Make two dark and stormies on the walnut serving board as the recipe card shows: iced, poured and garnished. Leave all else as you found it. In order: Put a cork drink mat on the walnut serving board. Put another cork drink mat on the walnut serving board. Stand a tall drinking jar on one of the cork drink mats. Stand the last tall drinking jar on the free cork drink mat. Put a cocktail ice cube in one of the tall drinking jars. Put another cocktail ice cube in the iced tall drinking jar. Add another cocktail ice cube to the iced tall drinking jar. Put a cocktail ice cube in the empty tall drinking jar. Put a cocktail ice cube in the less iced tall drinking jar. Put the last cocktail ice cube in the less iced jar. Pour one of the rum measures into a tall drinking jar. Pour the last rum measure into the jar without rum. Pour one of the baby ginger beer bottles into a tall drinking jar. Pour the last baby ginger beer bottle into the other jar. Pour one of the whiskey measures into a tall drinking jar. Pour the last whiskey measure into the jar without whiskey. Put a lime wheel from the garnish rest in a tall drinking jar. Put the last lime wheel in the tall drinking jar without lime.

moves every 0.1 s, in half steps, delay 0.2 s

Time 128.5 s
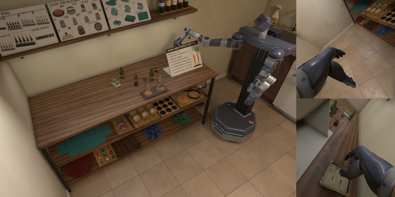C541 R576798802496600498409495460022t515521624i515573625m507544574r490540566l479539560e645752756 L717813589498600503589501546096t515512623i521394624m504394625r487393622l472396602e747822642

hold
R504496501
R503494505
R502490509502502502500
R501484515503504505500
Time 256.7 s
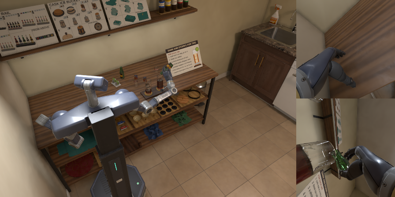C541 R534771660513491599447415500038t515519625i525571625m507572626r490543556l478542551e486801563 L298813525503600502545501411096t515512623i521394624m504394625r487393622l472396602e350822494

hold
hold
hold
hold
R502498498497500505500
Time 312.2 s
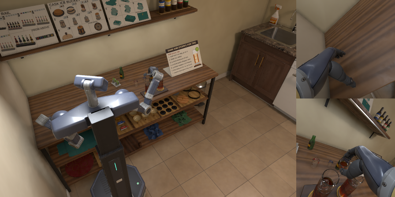C541 R495773644479584550492448585026t516525624i524567625m506566625r490542556l478542551e483804562 L298813525503600502545501411096t515512623i521394624m504394625r487393622l472396602e350822494

R494500490523500487500
R496502491521500488500
R497502493521498490500
R497502493521498488500
R497502493519500488500
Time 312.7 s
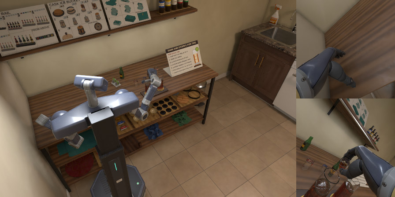C541 R494773642490573568484432571026t517525624i524567625m506566625r490543556l478542551e475813554 L298813525503600502545501411096t515512623i521394624m504394625r487393622l472396602e350822494

R497502493519500490500
R497500493521500490500
R497502493521500488500
R497502493521500488500t501523493m500491497
R497502495521500488500
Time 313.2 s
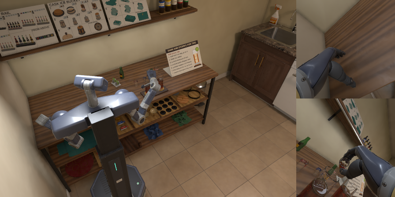C541 R494774642497560580476422557026t517525624i524567625m506566625r490543556l478542551e469818548 L297813525503600502545501411096t515512623i521394624m504394625r487393622l472396602e350822494

R497502495519500488500
R499502496519500490500
R499502496521500490500
R499502494521500488500
R497500493521500488500
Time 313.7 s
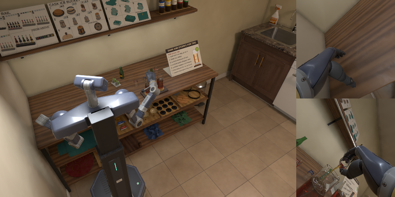C541 R494774641503544590467416542026t516525624i524567625m506566625r490543556l478542551e464821543 L297813525503600502545501411096t515512623i521394624m504394625r487393622l472396602e350822494

R497498493521500488500
R497498495519500488500
R497498493519500488500
R497498493521500488500
R497498493523500489500
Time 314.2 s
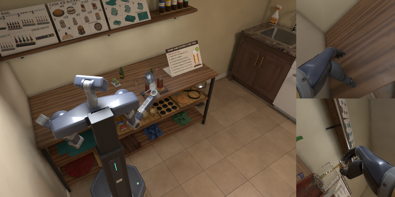C541 R494773641507525596457413526026t516525624i524567625m506566625r490543556l478542551e460823539 L297813524503600502545501411096t515512623i521394624m504394625r487393622l472396602e350822494

R495498493523498487500
R497500493521500486500
R497498493519500490500
R497498495514500493500
hold
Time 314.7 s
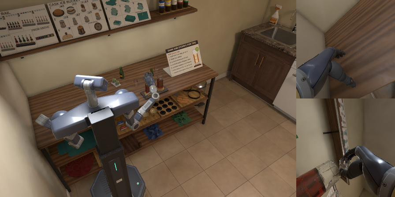C541 R493773640509505600447416508026t516525624i524567625m506566625r490543556l478542551e457824538 L297813525503600502545501411096t515512623i521394624m504394625r487393622l472396602e350822494

hold
R501498496
Rt500522493i498487496
hold
hold
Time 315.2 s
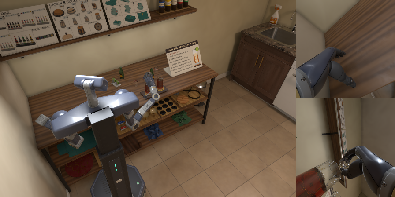C541 R493773639508500600445417505026t516525624i524567625m506566625r490543556l478542551e457824538 L297813524503600502545501411096t515512623i521394624m504394625r487393622l472396602e350822494

hold
hold
hold
hold
R500496500495500503500t503523493
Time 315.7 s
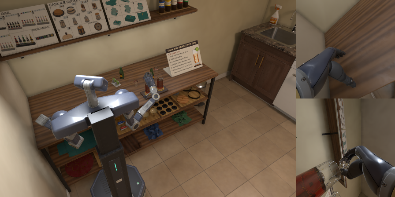C541 R493773639508500600445417505026t515525624i524567625m506566625r490543556l478542551e457824538 L297813524503600502545501411096t515512623i521394624m504394625r487393622l472396602e350822494

R500496502487498505500
R502494502479498512500
R503492503474500515500
R503490503472500516500
R503490503472500516500
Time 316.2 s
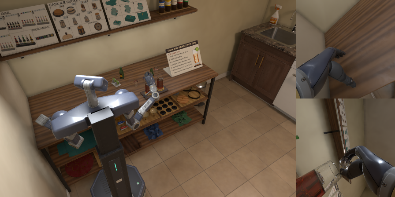C541 R493773640507513599451414514026t515525624i524567625m506566625r490543556l478542551e458823539 L297813525503600502545501411096t515512623i521394624m504394625r487393622l472396602e350822494

R503492503472502516500e523492509
R503490503472502516500
R505484503478502518500
R505480507482504517500
R504478511482508518500
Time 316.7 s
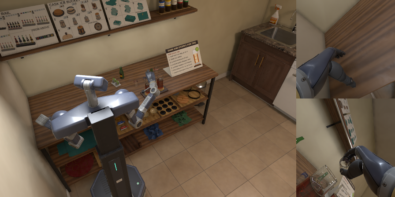C541 R494771642504539592464415538026t515525624i524567625m506566625r490543556l478542551e463821541 L297813525503600502545501411096t515512623i521394624m504394625r487393622l472396602e350822494

R503480515480512524500
R500486516480512526500
R498492518480512526500
R494498517478512526500
R492502519476512525500
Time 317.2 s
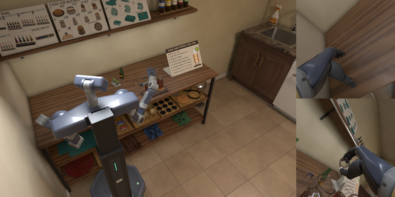C541 R495768646502556583486418555026t515525624i524567625m506566625r490543556l478542551e468818548 L297813525503600502545501411096t515512623i521394624m504394625r487393622l472396602e350822494

R489506520476512525500
R487510524476512525500
R482512527476512525500
R479514530476514523500
R474516533477516522500
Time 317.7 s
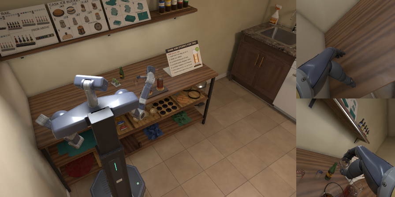C541 R492771652494572569512432573026t515525624i524567625m506566625r490543556l478542551e470813557 L297813525503600502545501411096t515512623i521394624m504394625r487393622l472396602e350822494

R471518537479518522500
R468520542479520522500
R463522547479520522500
R458526552481522520500
R455528556484526519500
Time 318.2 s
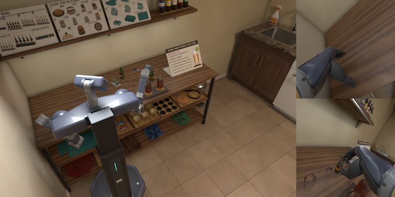C541 R484777663487584553537454581026t515525624i524567625m506566625r490543556l478542551e467808567 L297813525503600502545501411096t515512623i521394624m504394625r487393622l472396602e350822494

R452532561486528519500
R449536567490528518500e468474532
R446540568492530519500e468472532
R448546568492530519500
R448554568494530519500
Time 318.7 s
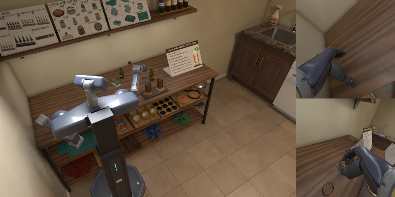C541 R471787680483588545563475574026t515525624i524567625m506566625r490543556l478542551e459801577 L297813525503600502545501411096t515512623i521394624m504394625r487393622l472396602e350822494

R451560565496530520500
R459572555496528520500
R471578541494524519500
R485574523495516515500
R496560507497510512500
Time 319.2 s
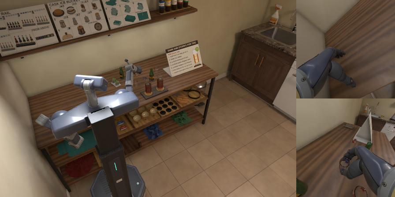C541 R458805697479587544583493555026t515525624i524567625m506566625r490543556l478542551e449791585 L297813525503600502545501411096t515512623i521394624m504394625r487393622l472396602e350822494

R500546498
R501532496
R501520496t503522494i497486496m500490496
R500512498t502517496i498490497m500493497
Rt501506499i499496499m500497499
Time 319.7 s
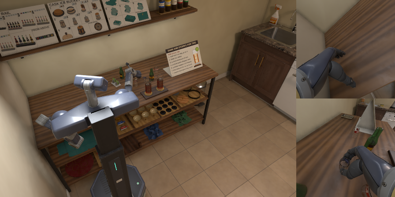C541 R457818699475587543587500549026t515525624i524567625m506566625r490543556l478542551e447790586 L298813524503600502545501411096t515512623i521394624m504394625r487393622l472396602e350822494

Rt499500500i501501500m500501500
Rt499499500i501502500m500503501
Rt499498499i500503500m500504500
Rt500496500i500504500m500505500
Rt500491500i499510500m500510500r500499502l500498504
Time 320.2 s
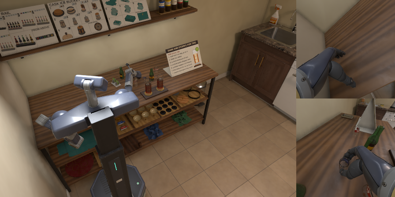C541 R457820700475587544587500549030t516523625i525569625m506568625r490543556l478542551e448791586 L297813524503600502545501411096t515512623i521394624m504394625r487393622l472396602e350822494

Rt500493500i500508500r500498506l500499503
Rt500496500r500499504l501498506
Rr500499503l500500503
Rr500500502l500500503
Rl500500502
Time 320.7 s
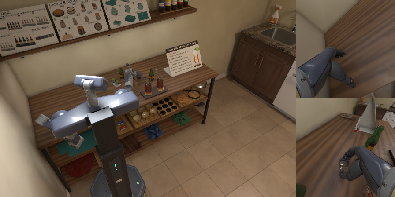C541 R457820700475587544587500549048t515515624i524578625m506578626r490541561l478540555e448791586 L297813525503600502545501411096t515512623i521394624m504394625r487393622l472396602e350822494

Rr500500502
Ri499500500r500500502
Rl500500501
R501496496r500500502
R504486493
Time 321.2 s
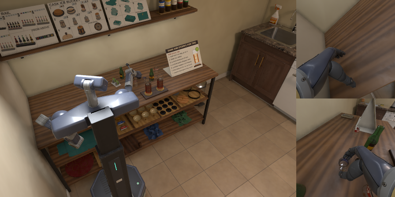C541 R457820700475587544587500549048t515515624i524578625m506578626r490541564l478540558e448791586 L297813525503600502545501411096t515512623i521394624m504394625r487393622l472396602e350822494

R507476485l501499501
R511462478r500499501
R512454474
R511454478
R508464481
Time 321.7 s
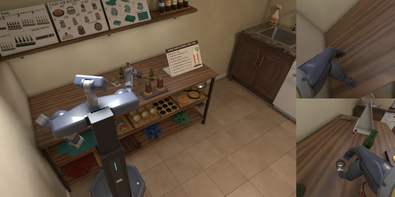C541 R459814696475586544587500549048t515515624i523578625m506578626r490540566l479539559e448792585 L297813525503600502545501411096t515512623i521394624m504394625r487393622l472396602e350822494

R505480489
R503494495
hold
hold
hold
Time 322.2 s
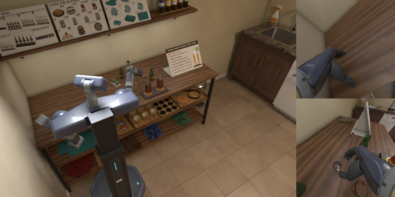C541 R460808694475587544587500549048t515515624i523578625m506578626r490540566l479539560e449793584 L297813525503600502545501411096t515512623i521394624m504394625r487393622l472396602e350822494

Rt500497500i500504501m500496498
Rt499489501i497513502m499480487
Rt500480501i495519501m499471472
Rt500480500i494522498m500472458
Rt500483498i494515497m501484466
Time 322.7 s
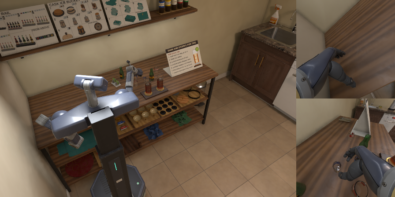C541 R460808694475587544587500549052t515509625i522587627m505566618r490540566l479539560e449793584 L297813525503600502545501411096t515512623i521394624m504394625r487393622l472396602e350822494

Ri498508498m501494481
Ri498503499m501498493
Rm500500494
R497496495t500508501i499497501
R484494488500498500500t500516501i499488501
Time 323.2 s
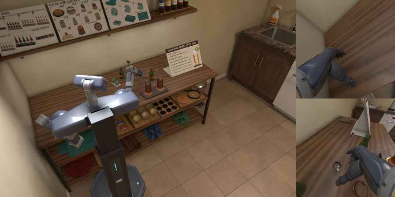C541 R460808694475587544587500549071t515489623i516606624m506543578r490540566l479539560e449793584 L297813525503600502545501411096t515512623i521394624m504394625r487393622l472396602e350822494

R468494479500494500500t500515501
R444492465502492500500t500512500i500487500
R425490457502492500500t500513500i500488500
R414488454502490500500t500514500i500486500
R412488454500490500500t500514500i500487500
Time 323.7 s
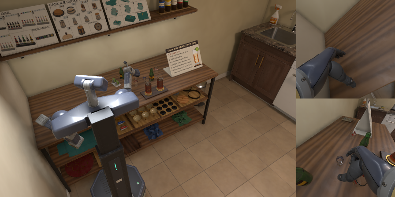C541 R451807688473586543585500553046t515506624i515591625m506544574r490540566l479539560e446797581 L298813525503600502545501411096t515512623i521394624m504394625r487393622l472396602e350822494

R412484454500490500500t500511500i500488500e479516483
R412480454498488500500t500509500i500488500
R414480454498488500500t500508500i500488500
R417482457498488500500t500499500i500497500
R433494469498490500500t501506499i501493499m500500499r500500499l500500499
